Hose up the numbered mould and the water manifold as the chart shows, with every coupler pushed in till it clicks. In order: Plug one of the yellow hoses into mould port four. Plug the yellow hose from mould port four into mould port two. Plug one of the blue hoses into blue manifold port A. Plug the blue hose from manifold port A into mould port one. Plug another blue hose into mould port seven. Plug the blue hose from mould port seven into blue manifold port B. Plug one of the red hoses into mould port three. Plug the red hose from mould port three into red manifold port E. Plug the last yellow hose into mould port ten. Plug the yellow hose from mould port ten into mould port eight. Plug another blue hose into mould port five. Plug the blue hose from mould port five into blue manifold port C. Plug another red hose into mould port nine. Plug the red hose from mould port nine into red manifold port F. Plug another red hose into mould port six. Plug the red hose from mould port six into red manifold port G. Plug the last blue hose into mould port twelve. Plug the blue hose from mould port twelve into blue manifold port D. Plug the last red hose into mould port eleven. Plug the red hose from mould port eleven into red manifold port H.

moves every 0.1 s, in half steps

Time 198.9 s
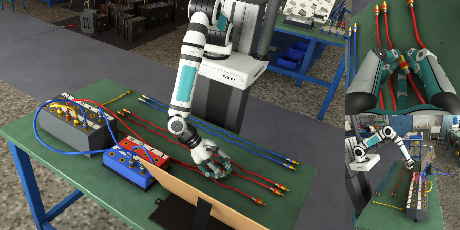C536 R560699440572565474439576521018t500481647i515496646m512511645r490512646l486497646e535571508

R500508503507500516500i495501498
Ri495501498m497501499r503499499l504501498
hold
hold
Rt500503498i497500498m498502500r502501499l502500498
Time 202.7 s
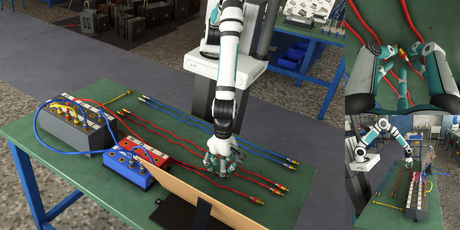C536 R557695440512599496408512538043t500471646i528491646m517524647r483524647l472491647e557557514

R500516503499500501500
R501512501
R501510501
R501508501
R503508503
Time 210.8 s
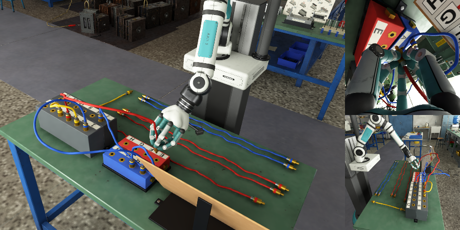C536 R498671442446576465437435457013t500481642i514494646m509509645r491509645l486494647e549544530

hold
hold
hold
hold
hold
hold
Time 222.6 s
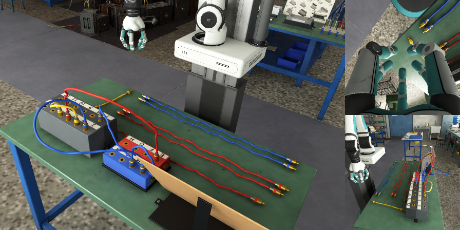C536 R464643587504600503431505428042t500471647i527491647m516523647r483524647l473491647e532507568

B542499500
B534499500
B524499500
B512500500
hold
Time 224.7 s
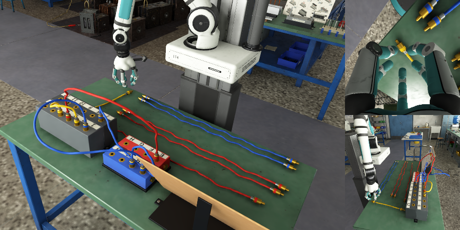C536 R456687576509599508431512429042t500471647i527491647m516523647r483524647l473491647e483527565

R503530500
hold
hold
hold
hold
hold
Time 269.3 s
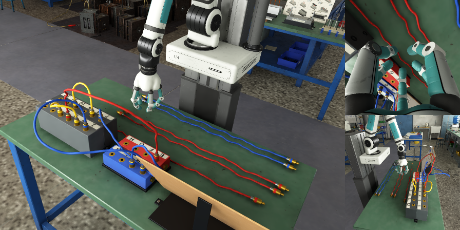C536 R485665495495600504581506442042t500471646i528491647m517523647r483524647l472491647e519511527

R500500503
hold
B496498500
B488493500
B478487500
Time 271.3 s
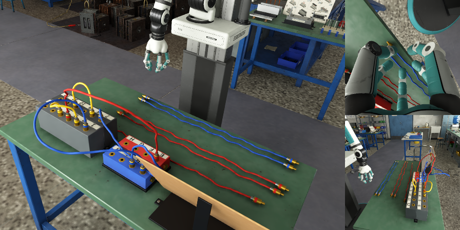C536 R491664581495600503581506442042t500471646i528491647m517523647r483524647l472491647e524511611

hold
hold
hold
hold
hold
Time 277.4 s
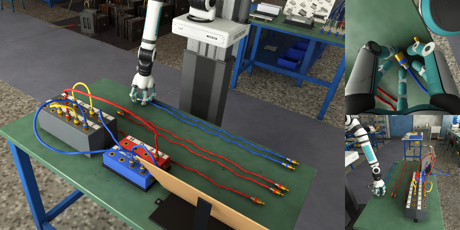C536 R475699560490599507582512444042t500471646i527491646m517523646r483524647l472491647e502541581

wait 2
Rt500499500i497501500m498497500r502497500l504501500
R501504501i496502500m497496500r503495500l505502500
Ri495502500r503495500l505502500
R501504501501500501500i495502500m497496500r503495500l505502500
Ri495501500m497496500r504495500l505502500
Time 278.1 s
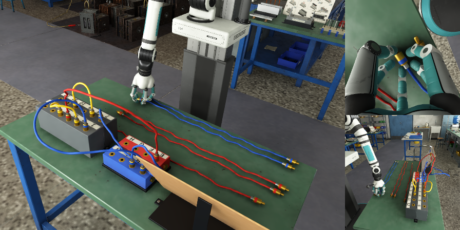C536 R475700560489599507582513444035t500471646i523493647m514520647r486519647l478493647e502542581

R501504501501500501500i495501500m497496500r504495500l505502500
R503502503506500509500i495501500m497496500r504495500l506502500
R504502501512500519500i495502500m497496500r504495500l506502500
R507500499519500529500i495502500m498498500r501499500l506502500
R506500497524500536500i495502499m500501499r500500499l506502499
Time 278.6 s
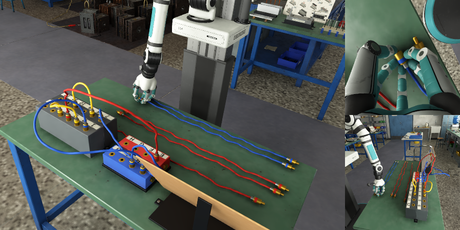C536 R476699560477596516579528446027t500470646i517494647m511515647r490512648l485495647e507543576

R504500496528500540500i498501499m498499499r503498499l502501499
R506500494529500541500t500502499i496501497m497497498r504495497l504501497
R506500494528500543500
R507500496529500544500
R507498496529500544500r504497498
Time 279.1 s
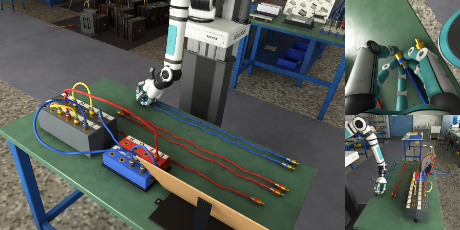C536 R476698560444573539560568459025t500471646i517495647m511513646r490511647l486496647e521555561

R509498497528500543500t500501500
R507494499529498541500
R504490499528498540500
R503492500518500527500
hold
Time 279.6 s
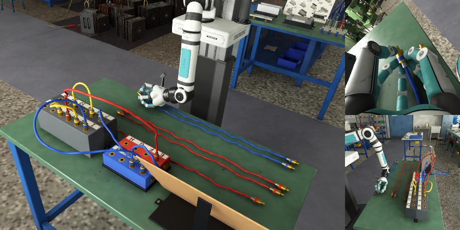C536 R477695559424538552532592478022t500472646i517494647m510513646r492511646l486496647e530573552

hold
R500502503
hold
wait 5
Rt500502500i494502497m498497499r503496498l505502498
Rt500505498i489504494m495493496r506492495l510503494
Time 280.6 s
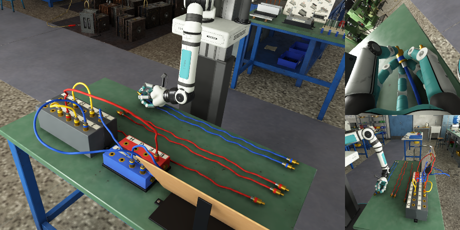C536 R477695559424538552531593479021t500473646i517494647m509512645r492510646l487496647e530574552

Rt500508496i484505491m492489493r509488492l515505491
Rt500507497i483506491m492490493r509489492l515505491
hold
Ri483507490l515506491
R499496501497500500500t500502499
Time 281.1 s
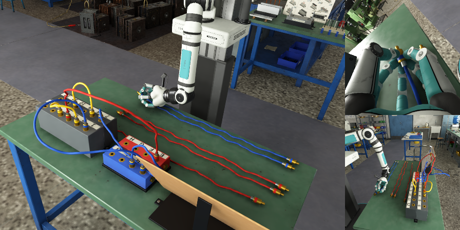C536 R477695559424538552531593479014t500478644i516494647m508510645r493508645l488495646e530574552

R499474501483502494500
R497448503466504488500
R489434500458506482500
R477434494455510477500
R461444488457514473500
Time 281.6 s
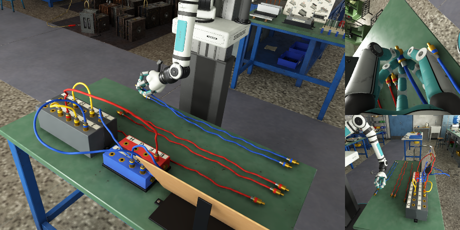C536 R474681557434564539542575448014t500478643i516494647m508510645r493508645l488495646e526549563

R447454479457516470500
R435462474459518467500l515507490
R428466469462522467500r508490492
R425468469464526466500
R424470471464528466500i483508489
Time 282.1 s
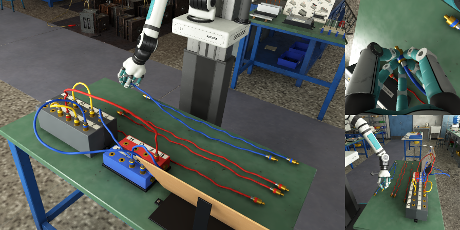C536 R457672549465591521544536418014t500478643i516494647m508510645r493508645l488495646e513532583

R424470471464530466500
R425472469465530467500
R427472471464532468500t500501500i484508490
R427472471461534468500
R427472471458536468500i483508489m492492493
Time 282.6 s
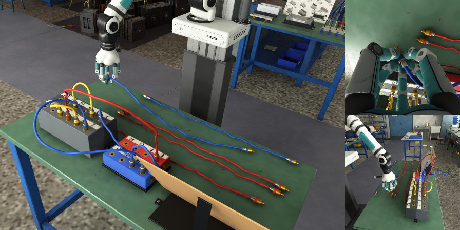C536 R437664540496600493521494402014t500478644i516494647m508510645r493508645l488495646e498533593

R428474469457536470500
R426476466457534473500
R423476461455532474500
R426484449459524481500
R432490438468516490500t500504498i483506490m492490493r509489492l515506491
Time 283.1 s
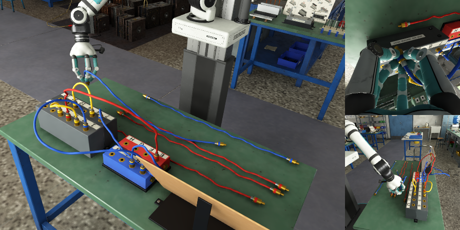C536 R416657527510589456490457411014t500478644i516494647m508510644r493508645l488495646e484544599

R442498431476508501500
R449504430481504510500
R454508427484500513500
R456508426486500514500
R454510427487500513500
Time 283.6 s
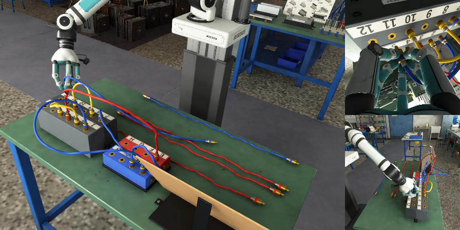C536 R401657507501582442492442419014t500478643i516494647m508509645r494508645l488495646e477559593

R456508429490500510500
R460508433493500507500
R467508440496500504500
R482508464497500503500
R496504487
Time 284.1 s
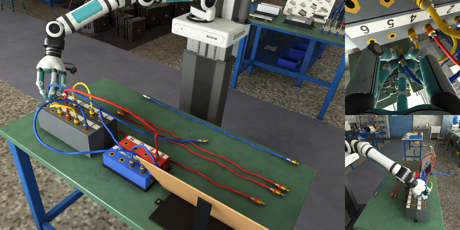C536 R391659493497579439495438421014t500478643i516494647m508509645r494508645l488495646e474581587

hold
hold
hold
hold
hold
R504500501
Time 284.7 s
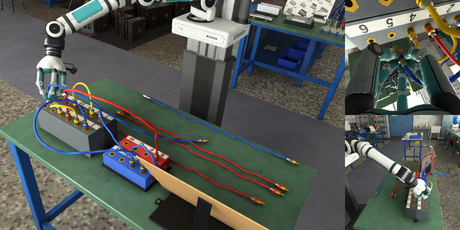C536 R392659493497579438495438422014t500478643i516494647m508509645r494508645l488495646e474581587

hold
hold
hold
R500512503499500499500
R499522504497500497500
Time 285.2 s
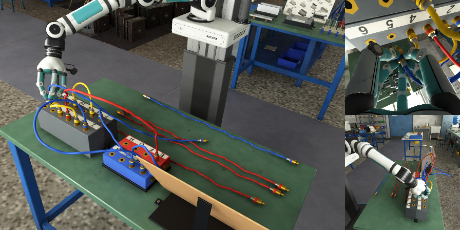C536 R392660493498578438495438422014t500478643i516494647m508509645r494508645l488495646e474581587

R499528504497500494500
R500526503497502494500
R499522501
R499516501499500499500
R500512503
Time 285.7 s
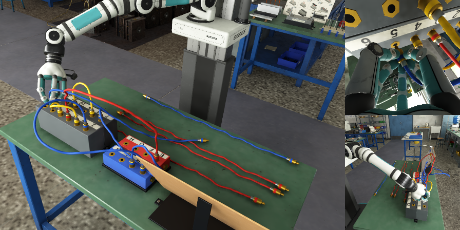C536 R391666493500577437493437423014t500478643i516494647m508509645r494508645l488495646e473589588

R501510501
R501510501
R503514503
hold
R501506501
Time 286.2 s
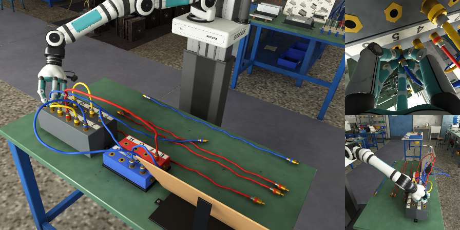C536 R391668493500577436493437423014t500478643i516494647m508510645r494508645l488495646e473591588

hold
hold
hold
R503506503499500501500t500507497i479507487m490487490r511486489l519507488
R501508504499500504500t500515492i468511476m483478480r518477478l530510477
R501510504t500521487i461513466m479472470r522471468l537513467
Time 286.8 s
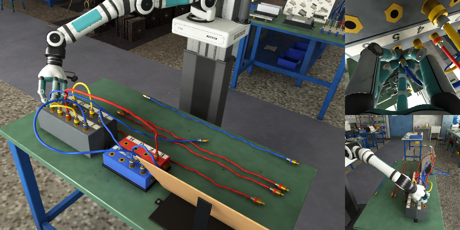C536 R391668493499577436494436423013t500479643i516495647m508509644r494508645l489496646e473590588

R501514501t500521487i460513466
R501516501r521471468l536513467
R501520501m479472470l536512466
R501526501
R501528501
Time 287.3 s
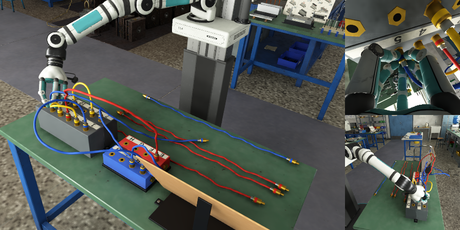C536 R391669494498577436494436424011t500481643i516495647m507509644r494508645l489496646e473591588

R500528500
hold
hold
R503516500
R503510500
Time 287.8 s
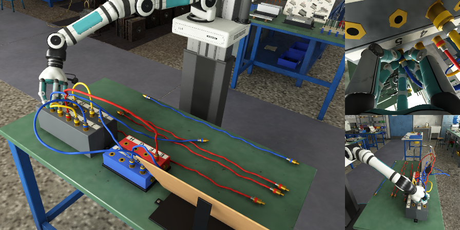C536 R391670493498577436494436423011t500481642i516496647m507510644r494508645l489496646e473592588

R501504501
R501500501
R501498501
hold
R500496500
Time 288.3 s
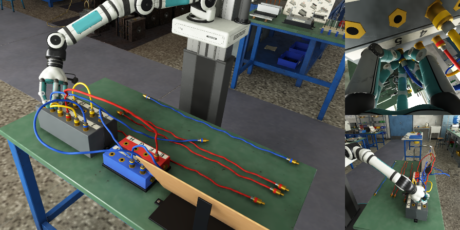C536 R392670493499577436494436423011t500481642i516495647m507509644r494507645l489496646e473591587

hold
hold
Rm479473471l536512467
R501498501t500515492i469510476m485480481r516479479l527509478
Rt500505499i489504491m496496495r503497494l506503493
Rt500497504i505499499m506509502r493510501l491498500
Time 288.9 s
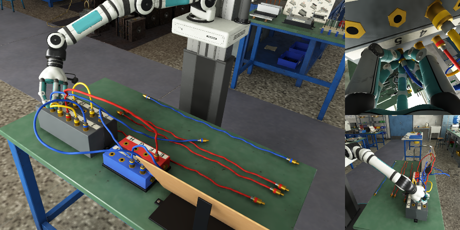C536 R392670493498577436494436423012t500480643i516495647m507509644r494508645l488496646e473590587

Rt500496504i507498500m507511503r492512502l488497501
R500498500t500495504i507497501m507510503r491513503l488496502
Rm505508502r495506502l493498502
Rt500498501i501499500m504506501r499502501l498499501
Rr501499500l501500500
